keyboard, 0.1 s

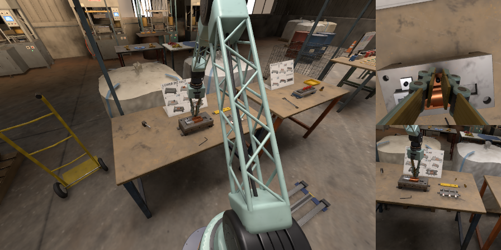R 57 660 882, 0 100 0, 99 0 16, 14. Base. Camera 775, 0 67 75, 100 0 0

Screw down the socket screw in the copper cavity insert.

> a1 q9
